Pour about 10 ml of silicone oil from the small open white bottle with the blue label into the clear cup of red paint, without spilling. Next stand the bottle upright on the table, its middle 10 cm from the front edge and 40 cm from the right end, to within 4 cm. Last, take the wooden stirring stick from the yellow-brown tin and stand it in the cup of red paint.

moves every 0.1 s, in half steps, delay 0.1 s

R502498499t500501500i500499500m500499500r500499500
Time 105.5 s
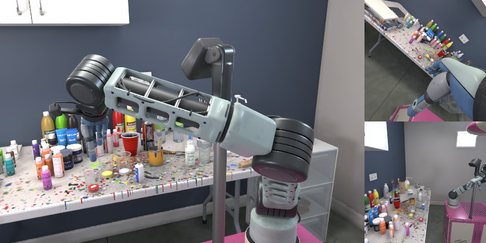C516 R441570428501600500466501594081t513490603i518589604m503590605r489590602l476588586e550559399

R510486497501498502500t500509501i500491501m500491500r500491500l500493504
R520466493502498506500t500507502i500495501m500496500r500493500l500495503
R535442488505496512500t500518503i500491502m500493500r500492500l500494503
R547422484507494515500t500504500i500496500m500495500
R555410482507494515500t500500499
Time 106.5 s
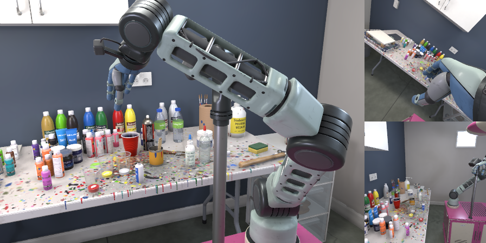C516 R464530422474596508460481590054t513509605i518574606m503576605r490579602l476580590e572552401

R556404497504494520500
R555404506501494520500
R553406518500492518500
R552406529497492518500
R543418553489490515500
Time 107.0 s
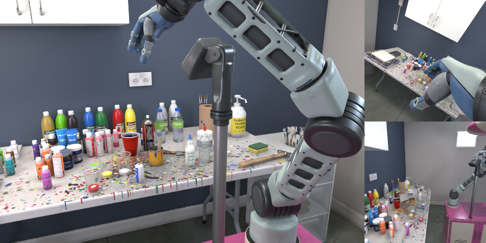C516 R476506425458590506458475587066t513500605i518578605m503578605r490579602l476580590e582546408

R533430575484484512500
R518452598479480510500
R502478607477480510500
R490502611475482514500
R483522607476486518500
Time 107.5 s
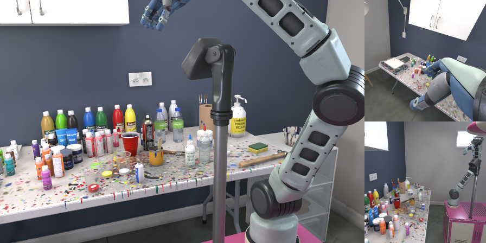C516 R479496450449584481446487583066t513500605i518578605m503578605r490579602l476580590e593534428

R478538603477490520500
R476548597480496520500
R475556590481500521500
R474564586483504523500
R472570582483508523500
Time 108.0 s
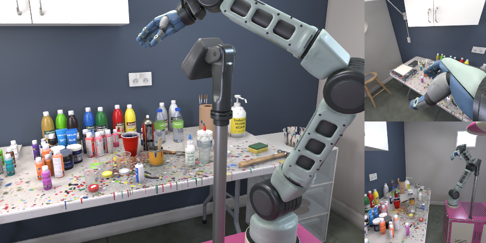C516 R472509476435567463445492583066t513500605i518578605m503578605r490579602l476580590e602532436

R473572576484510521500
R476576573486512520500
R476580571489514520500
R476584568489516520500
R478588564489518518500
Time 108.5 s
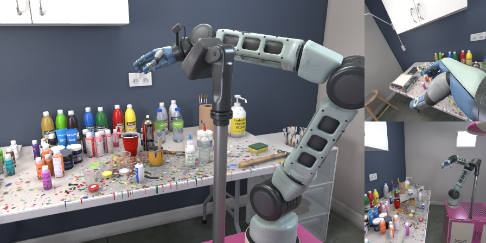C516 R464531497419547464457494590066t513500605i518578605m503578605r490579602l476580590e606530442

R481588561490520516500
R480590559490522516500
R483592557492524515500
R486592554493526514500
R487596553492528512500
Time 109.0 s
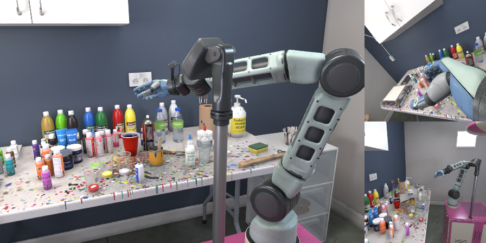C516 R459558515407531482480498598066t513500605i518578605m503578605r490579602l476580590e604525458

R489596549493528511500
R492596546495530510500
R492598543497532508500
R495600544497534505500
R498600541495534504500
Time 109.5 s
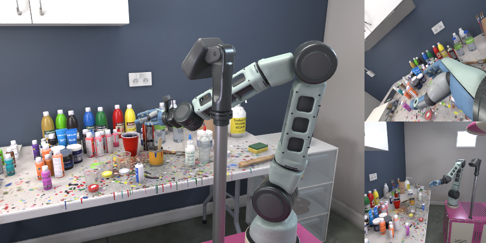C516 R457583527403524506506501600066t513500605i518578605m503578605r490579602l476580590e587520473

R500600537497536503500
R503602534497538500500
R506602532499540498500
R508602530499542496500
R511600528500542494500
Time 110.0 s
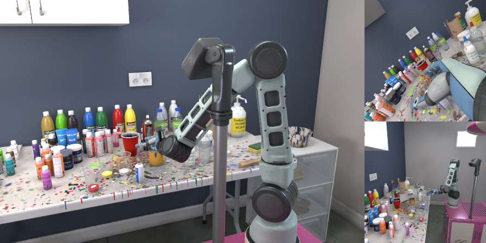C516 R459614539413525543545503589066t513500605i518578605m503578605r490579602l476580590e556521491

R514592525500540494500
R513578518499534493500
R510554512500526494500
R508530506500514497500e460518508
R503510503499506498500
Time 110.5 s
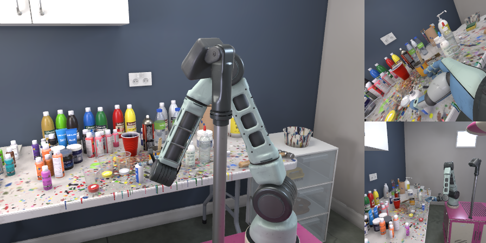C516 R462630543427529562565500576066t513500605i518578605m503578605r490579602l476580590e533529501

hold
hold
R502498499
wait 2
R502496499
hold
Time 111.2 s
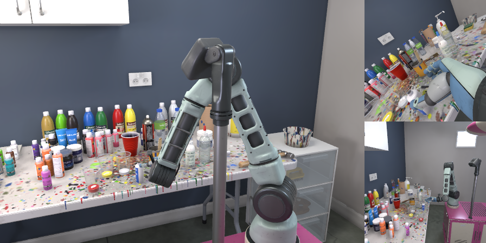C516 R462630544427529562565500576066t513500605i518578605m503578605r490579602l476580590e533529501

hold
R502500499m500499500l500501500
R494512500t500503500i500496500m500495500r500495500l501498501
R487526503l501497501
R477538510t500504500i500496500m500495500r500496500l500496502
R468544515t500503500i500496500m500495500r500495500l500496501
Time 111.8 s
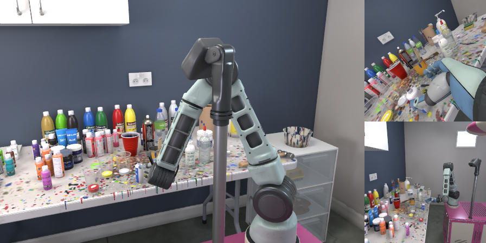C516 R459635545427529562565500576058t513503605i518574605m503574605r490575602l477578591e526533504

R463534518t500504500i500496500m500495500r500495500l500492501
R467520523i500496500m500495500r500495500l500495500
R473510523t500503500i500496500m500495500r500495500l500499499
R479502518t500503500i500495500m500495500r500495500l499502498
R491498508t500504500i500495500m500495500r500495500
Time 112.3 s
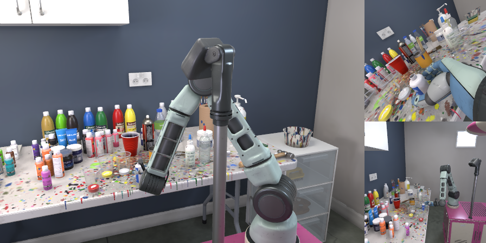C516 R451641550427529562565500576048t513507605i518569605m503566605r490568602l478569593e517539509

R498498501t500504500i500495500m500495500r500495500
Rt500504500i500495500m500495500r500495500l500497499
Rt500505500i500495500m500495500r500495500l500494500
Ri500494500m500495500r500495500l500494500
Rt500505500i500494500m500495500r500495500l500494500
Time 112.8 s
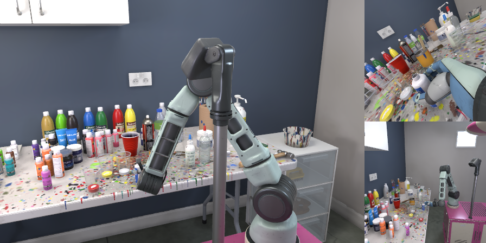C516 R450641551427529562565500576033t513514605i518560606m504558606r490559602l477565591e517539509

Rt500501500i500494500m500499500r500495500l500494500
Ri500494500r500494500l500494500
Rt500506499i500498499m500498499r500499500l500491500
Rt501514498i500497499m500496499r500498499
Rt501520496i500494498m500495499r500497499
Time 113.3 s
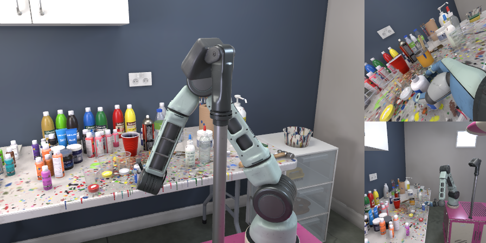C516 R450641551427529562565500576030t513514605i518556606m503556605r489556603l477554591e517539509

Rr500497499
R502494499i499491497m500494498l500498500
R500476497502498499500m500493498
R497456497500496497500t499516497
R493448495498490489500i500492498
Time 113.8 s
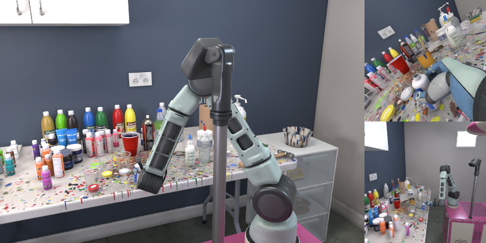C516 R450638551427530561564499577027t514516605i517555605m503556605r489555602l477551591e521536508

R489452493495484478500
R484460493493480474500
R479464491494478471500
R475472490494478471500
R470476486493478474500
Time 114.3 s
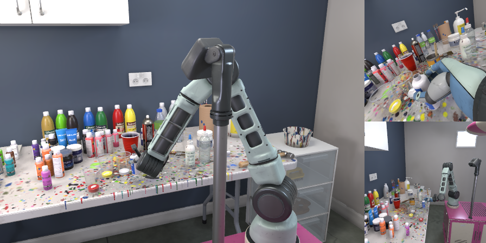C516 R445628548427549547550491586028t514515605i517555605m503556605r489555602l477551591e535529503

R469480485492478472500
R469484485494478471500
R467486486494478471500
R466486487494478471500
R467484486494476471500t498517496
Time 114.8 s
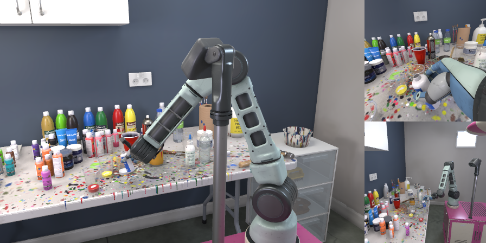C516 R435624544437572527525486596028t514515605i517555605m503556605r489555602l477551591e539527501

R467486486493478474500
R466486485493478474500
R466486485494478471500
R466484485494476471500
R467486486494476471500
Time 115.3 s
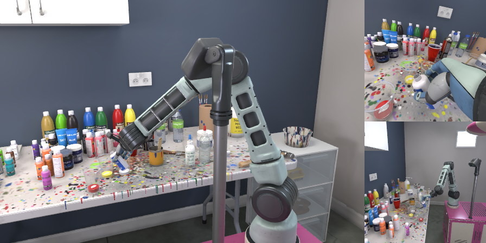C516 R427622540452587512504488599028t513515605i517555605m503556605r489555602l477551591e538528503

R466488485492478472500
R467488486493478474500
R467488486495480473500
R471488488495482475500
R478492490496486483500
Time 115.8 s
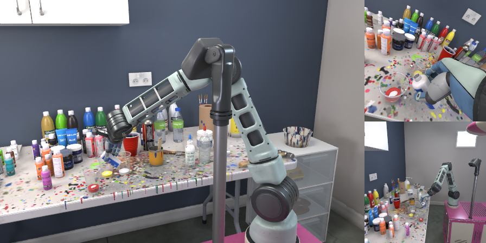C516 R418619536475597499481497598028t513515605i517555605m503556605r489555602l477551591e532531509

R485492492498490489500
R493496495499494493500
hold
R502496499
hold
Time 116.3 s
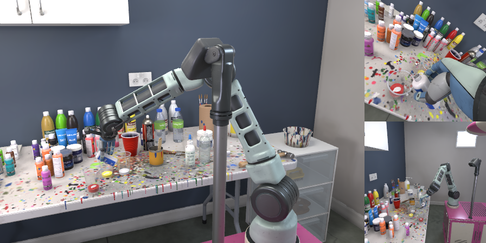C516 R416619535483598495475500597028t513515605i517555605m503556605r489555602l477551591e530533511

hold
hold
hold
R498500501502498493500
R497506503505498485500
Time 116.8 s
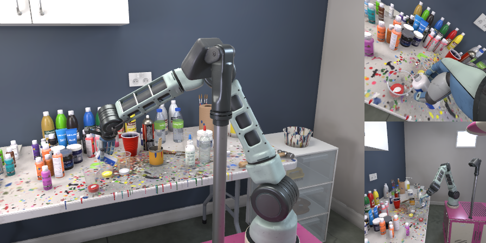C516 R416619535484599496475500597028t513515605i517555605m503556605r489555602l477551591e529533512

R493514504509496477500
R493518504511496472500
R493520504510496468500
R493518501510498465500
R494514500510500468500
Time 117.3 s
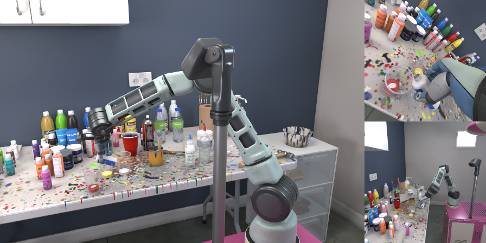C516 R414624536512599505471499596028t513515605i517555605m503556605r489555602l477551591e517540514

R497508497508500472500
R499504498506500476500t501518496i500491498l500499500
R499502498506500479500
R499498496504500483500
R500498497504500486500
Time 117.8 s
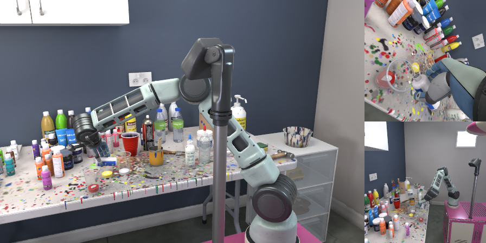C516 R414626536534594510471500596027t514515605i518554605m503556605r489555602l476550591e508547514

R502496499
hold
R502496499500500500500
hold
hold
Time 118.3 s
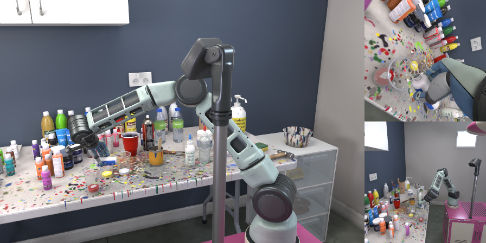C516 R414625536537592511471500596027t514515605i518554605m503556605r489555602l476550591e506548514

R502498499
hold
hold
hold
hold
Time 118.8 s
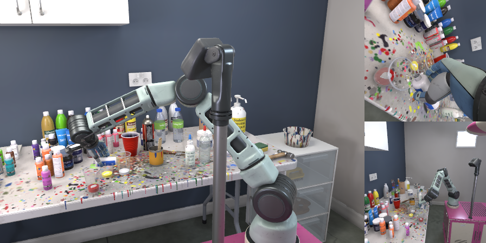C516 R414625536537592511471500596027t514515605i518554605m503556605r489555602l476550591e506548514

hold
hold
hold
hold
hold
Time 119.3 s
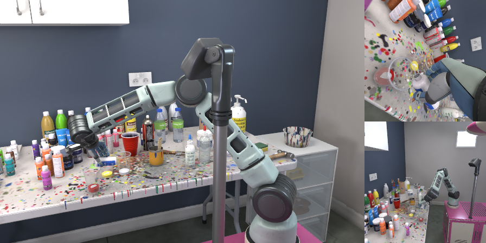C516 R414626536537592511471500596027t514515605i518554605m503556605r489555602l476550591e506548514

R502496499500500497500
R500496500500500494500
R500498500502500496500
R502498499
hold
